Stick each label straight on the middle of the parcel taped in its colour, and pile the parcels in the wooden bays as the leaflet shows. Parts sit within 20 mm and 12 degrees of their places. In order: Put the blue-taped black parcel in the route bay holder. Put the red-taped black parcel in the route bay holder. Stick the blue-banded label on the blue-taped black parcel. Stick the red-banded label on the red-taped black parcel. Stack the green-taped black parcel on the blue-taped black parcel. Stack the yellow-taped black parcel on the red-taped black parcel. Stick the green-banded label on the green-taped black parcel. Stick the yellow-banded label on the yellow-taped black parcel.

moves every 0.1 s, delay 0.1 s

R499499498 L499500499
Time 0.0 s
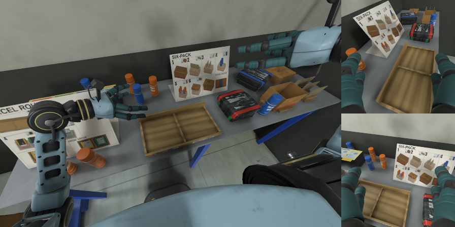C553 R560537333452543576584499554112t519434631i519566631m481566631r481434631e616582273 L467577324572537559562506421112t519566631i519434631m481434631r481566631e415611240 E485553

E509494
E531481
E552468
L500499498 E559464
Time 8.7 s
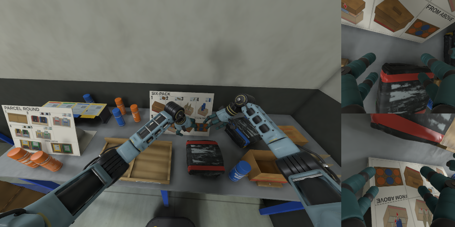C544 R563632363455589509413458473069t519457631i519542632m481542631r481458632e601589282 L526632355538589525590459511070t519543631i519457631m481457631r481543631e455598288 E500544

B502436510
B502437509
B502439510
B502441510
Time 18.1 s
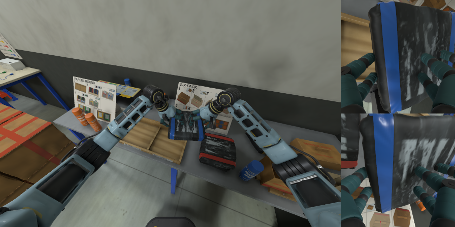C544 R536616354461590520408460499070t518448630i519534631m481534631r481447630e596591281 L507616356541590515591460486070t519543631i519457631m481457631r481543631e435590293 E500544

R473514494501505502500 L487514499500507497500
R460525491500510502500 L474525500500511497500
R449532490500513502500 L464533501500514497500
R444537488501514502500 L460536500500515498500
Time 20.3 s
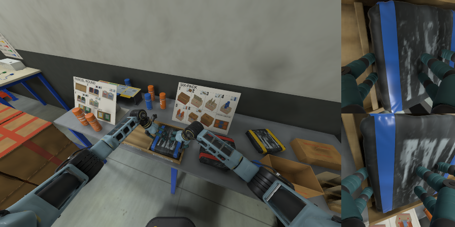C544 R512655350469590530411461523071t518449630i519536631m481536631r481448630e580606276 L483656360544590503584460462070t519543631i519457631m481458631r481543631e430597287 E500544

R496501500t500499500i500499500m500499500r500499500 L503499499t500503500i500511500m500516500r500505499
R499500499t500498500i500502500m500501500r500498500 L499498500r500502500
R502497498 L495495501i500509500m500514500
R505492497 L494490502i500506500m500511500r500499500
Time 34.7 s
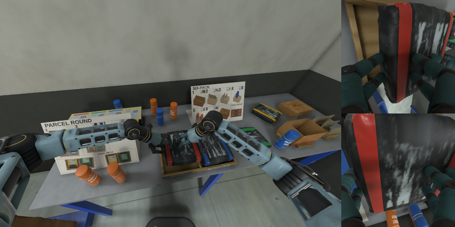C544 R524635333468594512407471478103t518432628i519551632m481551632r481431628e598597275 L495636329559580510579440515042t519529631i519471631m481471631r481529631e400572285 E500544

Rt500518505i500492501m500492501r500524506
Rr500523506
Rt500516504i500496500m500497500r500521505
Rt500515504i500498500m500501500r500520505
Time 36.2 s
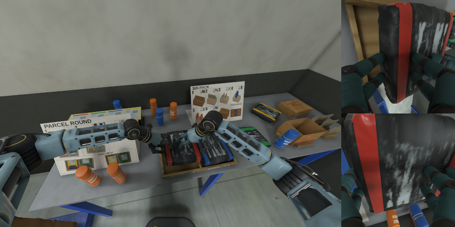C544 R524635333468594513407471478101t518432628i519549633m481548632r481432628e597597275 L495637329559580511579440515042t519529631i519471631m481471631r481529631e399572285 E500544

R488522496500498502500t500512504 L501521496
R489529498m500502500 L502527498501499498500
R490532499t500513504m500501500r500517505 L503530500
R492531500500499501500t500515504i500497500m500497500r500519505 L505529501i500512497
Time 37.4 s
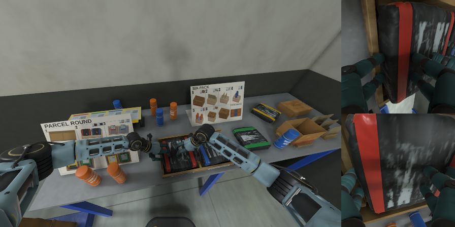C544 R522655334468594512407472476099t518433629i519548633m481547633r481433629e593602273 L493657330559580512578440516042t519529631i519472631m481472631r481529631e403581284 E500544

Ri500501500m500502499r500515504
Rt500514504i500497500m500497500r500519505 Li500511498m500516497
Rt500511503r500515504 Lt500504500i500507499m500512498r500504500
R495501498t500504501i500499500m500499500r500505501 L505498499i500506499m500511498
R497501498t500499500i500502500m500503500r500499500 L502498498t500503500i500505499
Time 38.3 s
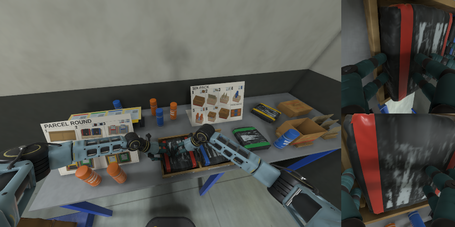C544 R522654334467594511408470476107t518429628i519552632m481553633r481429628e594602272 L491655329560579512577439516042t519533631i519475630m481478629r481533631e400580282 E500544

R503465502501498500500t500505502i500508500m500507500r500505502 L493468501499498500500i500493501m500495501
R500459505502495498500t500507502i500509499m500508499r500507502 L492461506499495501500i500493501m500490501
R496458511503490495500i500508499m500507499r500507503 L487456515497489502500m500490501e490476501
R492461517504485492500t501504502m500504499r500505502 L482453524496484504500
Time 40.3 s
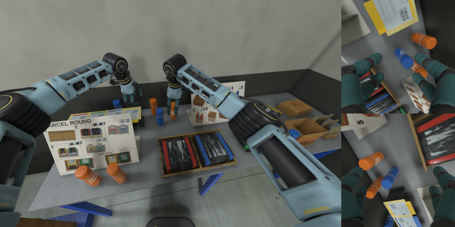C544 R507594370504597523481524405109t519438631i519562631m481562631r481437631e557558303 L452595380507596528518471594050t519533631i519467631m481468631r481533631e413548296 E500544

R501497499
R501499498501500500500
hold
hold
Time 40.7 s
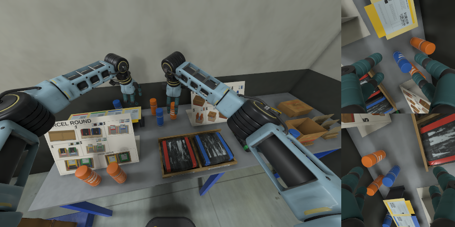C544 R506593370504597525483525405109t519438631i519562631m481562631r481437631e557558304 L452596381505596529516471594050t519533631i519467631m481468631r481533631e414548297 E500544

hold
R502500499 L502500498
R503500499 L503500498
hold
hold
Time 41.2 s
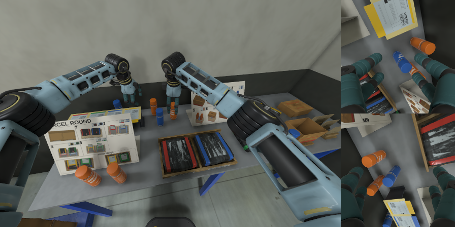C544 R507593370504597525483525405109t519438631i519562631m481562631r481437631e557558304 L452596381505596529517471594050t519533631i519467631m481468631r481533631e414548297 E500544

hold
hold
B501502503
B505511512
B511524525
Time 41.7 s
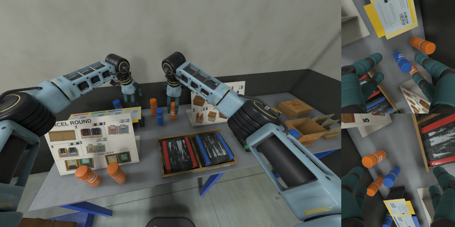C544 R507593370504597525483525405109t519438631i519562631m481562631r481437631e555558305 L452596381505596529517471594050t519533631i519467631m481468631r481533631e411548297 E500544

B516536539
B520546550
B522552557
B523555559
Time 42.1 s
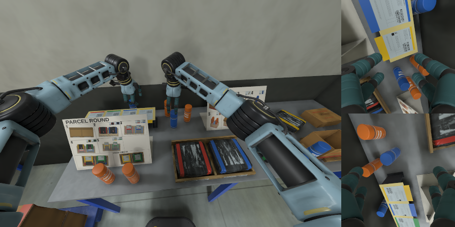C544 R506594371504597524483525405109t519438631i519562631m481562631r481437631e550558306 L451596381505596529517471594050t519533631i519467631m481468631r481533631e408548296 E500544

B523554558
B521550554
B518542546
B514531534
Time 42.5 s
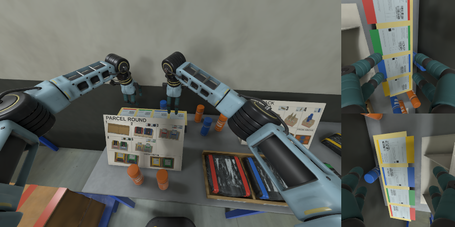C544 R507593370505597525483525405109t519438631i519562631m481562631r481437631e556558305 L453596381506596529516471594050t519533631i519467631m481468631r481533631e412548296 E500544

B508518520
hold
hold
hold
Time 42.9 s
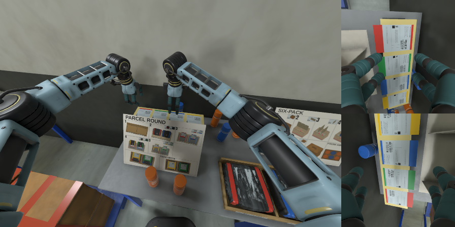C544 R508593370505597525483525405109t519438631i519562631m481562631r481437631e561558303 L454596381506596529517471594050t519533631i519467631m481468631r481533631e416548296 E500544

hold
hold
hold
hold
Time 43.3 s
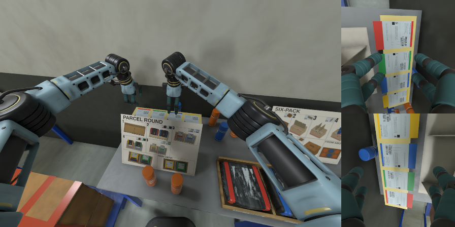C544 R507593370504597525483525405109t519438631i519562631m481562631r481437631e557558304 L452596381505596529516471594050t519533631i519467631m481468631r481533631e414548297 E500544

hold
R504499497
hold
hold
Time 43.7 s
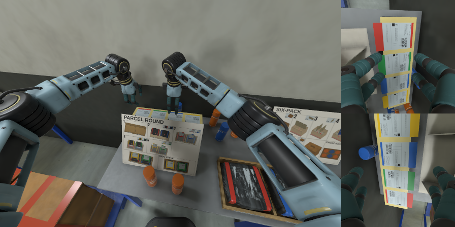C544 R507593370504597525483525405109t519438631i519562631m481562631r481437631e557558304 L452596381505596529517471594050t519533631i519467631m481468631r481533631e414548297 E500544

hold
R500503499t500510500i500490500m500491499r500510500 L499503499t500510500i500490500m500490500r500510500
R501508499t500512500i500487500m500489499r500512500 L498508498t500512500i500488500m500488500r500512500
R501516499501500500500t500512500i500488500m500489500r500512500 L496516498
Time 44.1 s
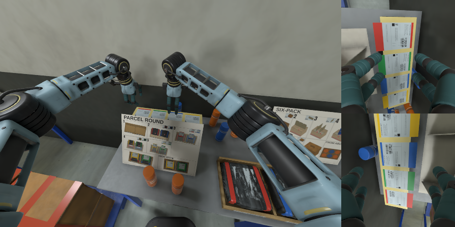C544 R507594370504597525483525405098t519443631i519558631m481558631r481442631e558559304 L452597381505596529517471594059t519538631i519463631m481464631r481537631e414549297 E500544

R500523499t500510500i500489500m500489500r500511500 L493523498499500500500t500504500
R499531500502499499500t500505500i500495500m500495500r500505500 L492529498
R498536500t500504500i500495500m500495500r500504500 L491534498499499500500
R499539500t500502500i500496500m500497500r500503500 L492536498
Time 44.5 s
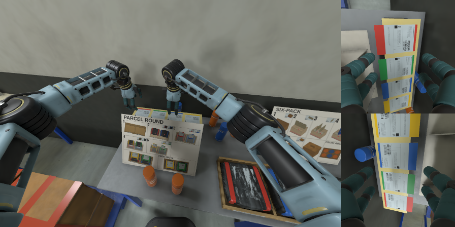C544 R506603371505596526484526405076t519454631i519547631m481547631r481452631e558564303 L450605381505596528517472594073t519545631i519456631m481456631r481544631e412553296 E500544

R500539499t500507500i500488500m500489500r500511500 L495537498
R500540499501500500500t500502500i500496500m500496500r500503500 L498536498
R501540498t500499500i500502500m500501500r500499500 L500535499500500501500
R501540498m500504500r500497500 L501535499
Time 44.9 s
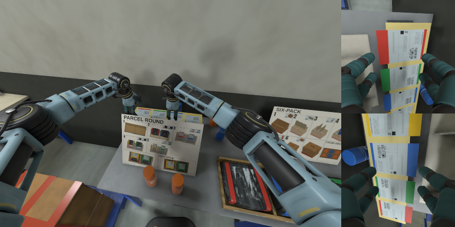C544 R506617371505596527484527405065t519458631i519539631m481541631r481458631e557570302 L448618381505596527516472595073t519545631i519456631m481456631r481544631e413558296 E500544

R502540499 L501536499
R501539499t500499500 L501536499
R501536500 L501535500
R501532501 L501531501
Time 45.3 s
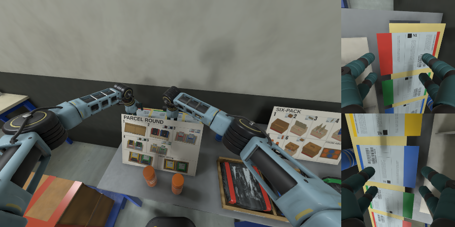C544 R506631371506596527484527405072t519456631i519544631m481544631r481456631e555575300 L448631381504596527516473595073t519545631i519456631m481456631r481544631e415564297 E500544

R502526503 L501526503
R503519506 L502518505
R503511508 L502511507
R503504508 L503503508
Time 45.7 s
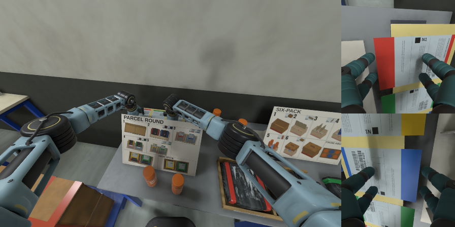C544 R506640373505596527484527405072t519456631i519544631m481544631r481456631e551577299 L448640383505596527516473595073t519545631i519456631m481456631r481544631e420568298 E500544

R502499507 L503499507
R502496504 L502497505
R502496502 L501496503
R502497500
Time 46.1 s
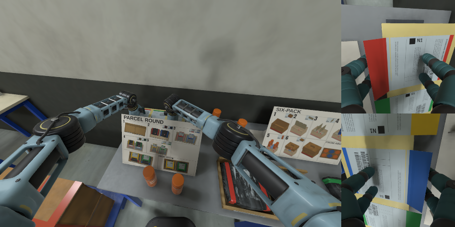C544 R507640376505596527484527405072t519456631i519544631m481544631r481456631e548575299 L448640386505596527516473595073t519545631i519456631m481456631r481544631e424568299 E500544

hold
L501499498500500500500
hold
hold
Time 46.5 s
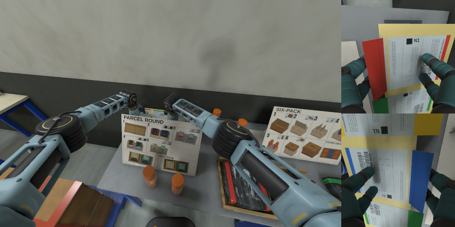C544 R507640377505596527484527405072t519456631i519544631m481544631r481456631e548575299 L449640387505596527516472595073t519545631i519456631m481456631r481544631e425568300 E500544

hold
hold
R501498497 L500498497
L500497496
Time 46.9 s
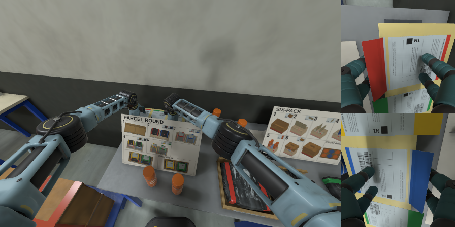C544 R507640377505596527484528405072t519456631i519544631m481544631r481456631e548575299 L449640386505596527516473595073t519545631i519456631m481456631r481544631e425568300 E500544

hold
R502499497 L501498497
hold
hold
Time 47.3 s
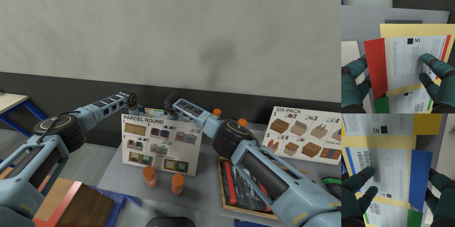C544 R507640376505596527484528405072t519456631i519544631m481544631r481456631e548575299 L448640386505596527516472595073t519545631i519456631m481456631r481544631e424568299 E500544

hold
R501498497t500505500i500495500m500495500r500504500 L501498497t500495500i500505500m500506500r500494500
R501498495 L501498495
R501497495i500495500r500504500 L500498495t500495500m500506500
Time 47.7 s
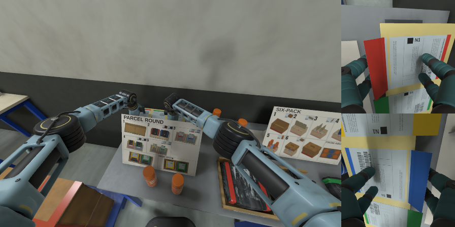C544 R507640376505596527484528405066t519459631i519541631m481542631r481458631e549575299 L449640386505596527516472595067t519541631i519458631m481460631r481541631e423568299 E500544

R501498495500500501500t500505500i500495500m500495500r500504500 L500498495t500495500i500505500m500505500r500495500
R501498495t500505500i500495500m500495500r500505500 L500497495t500495500i500505500m500505500r500495500
R501498495t500505500i500495500m500495500 Lt500495500i500505500m500505500r500495500
R501498495t500505500i500495500m500495500r500505500 L501498495t500495500i500505500m500505500r500495500
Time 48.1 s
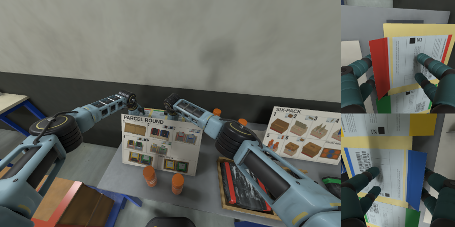C544 R507639375505596527484527405055t519465631i519536631m481536631r481463631e551576300 L448639385505596527516472595056t519535631i519464631m481465631r481536631e422568299 E500544

R501498495t500505500i500495500m500495500r500505500 L500498496t500495500i500505500m500505500r500495500
R501498495t500505500i500495500m500495500r500505500 L500498495t500495500i500505500m500505500r500495500
Rt500505500i500495500m500495500r500505500 L500497496t500495500i500505500m500505500r500495500
R501498496t500505500i500495500m500495500r500505500 L501498495t500495500i500505500m500505500r500495500
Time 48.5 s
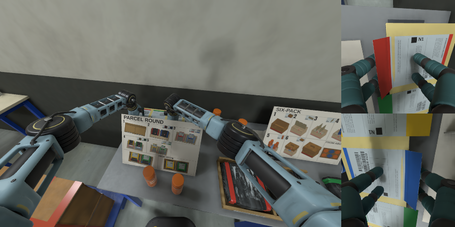C544 R507639374505596527484527405044t519471631i519531631m481531631r481468631e553576300 L448639384505596527516472595045t519529631i519469631m481470631r481530631e420567298 E500544

R501498496t500505500i500495500m500495500r500506500 L501498496t500495500i500505500m500505500r500495500
R501497496t500506500i500495500m500495500r500506500 L501498496t500495500i500505500m500505500r500495500
R501498496t500506500i500495500m500494500r500506500 L500498496t500495500i500506500m500505500r500495500
R501498495t500506500i500495500m500494500r500506500 L500498495t500495500i500506500m500505500r500495500
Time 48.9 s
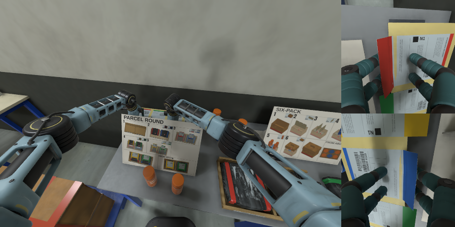C544 R507638373505596527484527405031t519478631i519525631m481525631r481475632e554576300 L448639383505596527516472595033t519523631i519475631m481476631r481525631e419567298 E500544

R500498495t500506500i500495500m500494500r500506500 L500498495t500495500i500506500m500505500r500495500
R501498495t500506500i500495500m500494500r500506500 L500497496t500495500i500506500m500504500r500495500
R501498496t500506500i500495500m500494500r500506500 L501498496t500495500i500506500m500504500r500495500
R501498496t500506500i500495500m500494500r500506500 L501498496t500495500i500506500m500504500r500495500
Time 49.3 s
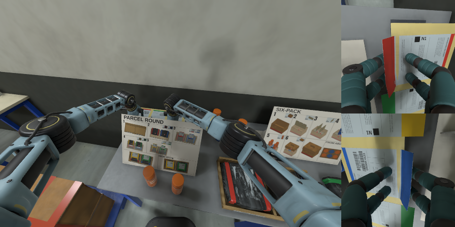C544 R507638372505596527484527405018t519485631i519519631m481519631r481481631e555577300 L448638382505596527516472595020t519517631i519481631m481481631r481519631e418567298 E500544

R501498496t500506500i500495500m500494500r500506500 L501498495t500495500i500506500m500504500r500495500
R501498496t500506500i500495500m500494500r500506500 Lt500495500i500506500m500504500r500495500
R501498496t500506500i500495500m500494500r500506500 L500498496t500495500i500506500m500504500r500495500
R501498496t500505500i500495500m500494500r500506500 L500498496t500495500i500506500m500504500r500495500
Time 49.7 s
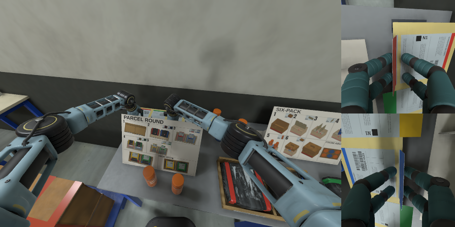C544 R506637371505596527484527405005t519492631i519514631m481512631r481488632e556577300 L448638381505596527516472595007t519511631i519488631m481485631r481513631e416566297 E500544

Ri500495500m500494500r500506500 Lt500495500i500506500m500504500r500495500
R501498498i500495500m500494500r500506500 L501498498t500495500i500506500m500504500r500495500
R501498500i500495500m500499500 L501498500m500504500r500495500
R501497501i500495500m500500499 L502496501t500500499i500501499m500499500r500495500
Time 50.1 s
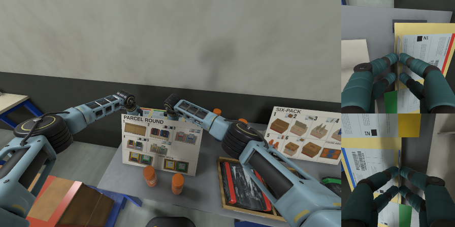C544 R507637371505596527484527405000t519494632i519509631m481508632r481494632e556577300 L448637381505596527516472595000t519506632i519492632m481490631r481508631e416566297 E500544

R501494501501500501500t500505498i500495498m500492497r500506497 L502494501t500496498i500507496m500503498r500497498
R501487502502500501500t500510495i500489494m500484493r500513493 L502487502502500499500t500492496i500515493m500510495r500491495
R502479504503500500500t500514493i500481489m500478489r500519489 L502480504503500499500t500488494i500522489m500517492r500485491
R502472508506500499500t500513493i500481489m500478488r500519489 L502472508506500499500t500488494i500523487m500516492r500484491
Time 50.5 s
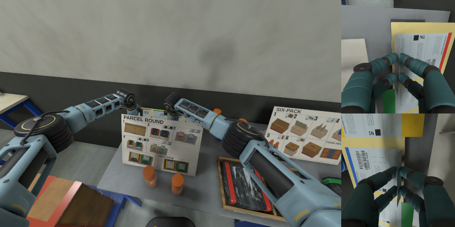C544 R507634372504596528484529406000t519496631i519508631m481507632r481496631e557576300 L448634382505596528516471595000t519505630i519492632m481493629r481505630e416565297 E500544

R503469513508500499500 L503468513508500499500m500515493
R504467516510500499500 L504467516510500499500i500522488m500514493r500485492
R504466515510500498500 L504465515510500498500
R504465514509500498500 L503465514509500498500r500486492
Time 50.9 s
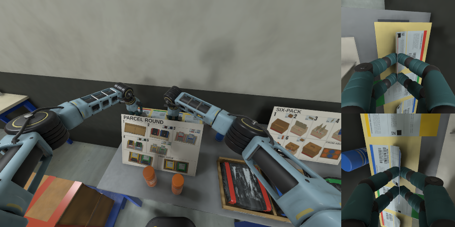C544 R508624378506592538485538409000t519496631i519507631m481507632r481496631e558572301 L449624387506592538515462591000t519504630i519493631m481493630r481504629e414561297 E500544

R503460512508500498500 L503461512508500498500
R502456507507500499500 L502455507507500499500
R501451501505500500500 L502452502505500500500
R502456495503500500500 L501456495503500500500
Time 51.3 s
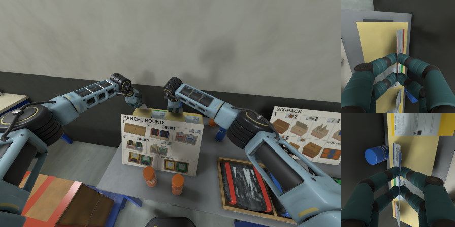C544 R508609381507589545485546412000t519497631i519508631m481507632r481496631e560565302 L450609391508589545514454588000t519504630i519494631m481493630r481504629e413556296 E500544

R501465495 L500465494
R501480497 L500480496
L501491499
hold
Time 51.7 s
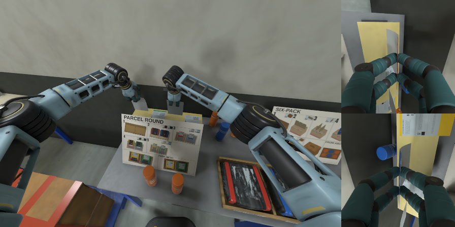C544 R508600381507588546485547413000t519497631i519508631m481507632r481496631e560562304 L450601391508588546514453587000t519504630i519494631m481493630r481504629e412553296 E500544

R501499498
hold
R501497497 L500497497
R501490498501500499500e495500500 L500490498501501500500
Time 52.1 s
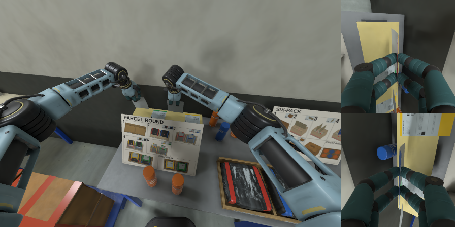C544 R508600381507588546485547413000t519497631i519508631m481507632r481496631e560562304 L450600391508588546514453587000t519504630i519494631m481493630r481504629e412553296 E500544

R501480499502500499500e496496500 L501481498502501500500
R500474498503500499500e497491501 L501474498503501500500
R501473498503500499500 L501472498503501500500e499488498
R501481498 L501480498
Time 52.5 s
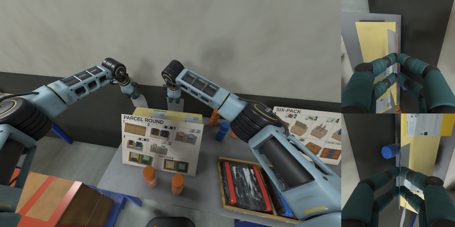C544 R508593381508587549486549414000t519497631i519508631m481507632r481496631e560559304 L450593391509587549515451586000t519504630i519494631m481493630r481504629e410550295 E500544

L501489498
R501496499 L501497499501500500500
hold
hold
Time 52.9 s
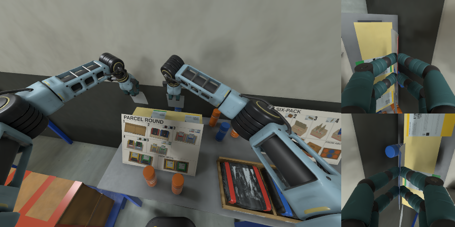C544 R508590381508587549486550414000t519497631i519508631m481507632r481496631e560558304 L450590391509586550516450585000t519504630i519494631m481493630r481504629e410548295 E500544

L501499498
B499497500
B497491500
B494484500
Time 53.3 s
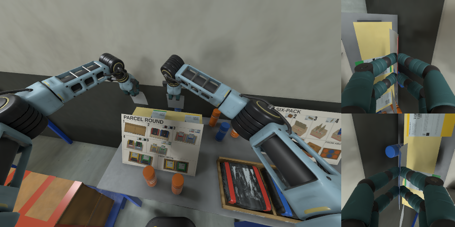C544 R508590381509587549486550414000t519497631i519508631m481507632r481496631e561558303 L450591391509586550515449585000t519504630i519494631m481493630r481504629e411548294 E500544

B492478500
B489472500
B487466500
B485460501
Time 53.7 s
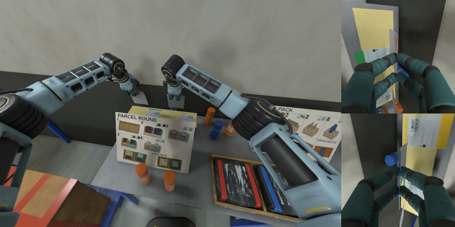C544 R509590381508587549486550414000t519497631i519508631m481507632r481496631e561558304 L450590391509586550516449585000t519504630i519494631m481493630r481504629e411548295 E500544

B484455501
B482451500
Ri500482491 B480447500
B479443500
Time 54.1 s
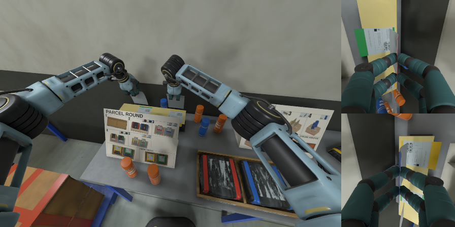C544 R508590381508587549486550414000t519497631i519508631m481507632r481496631e561558303 L450591391509586550515450585000t519504630i519494631m481493630r481504629e411548294 E500544

B478439501
B477436501
B475434500
B475433500
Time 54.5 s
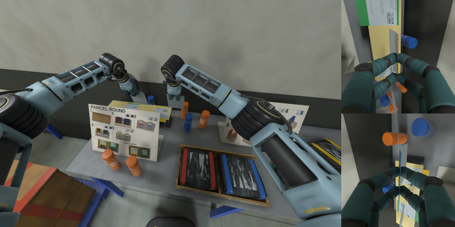C544 R508590381508587549486550414000t519497631i519508631m481507632r481496631e560558304 L450590391509586550515449585000t519504630i519494631m481493630r481504629e410548295 E500544

B475432501
B475431501
B475431500
B475432500
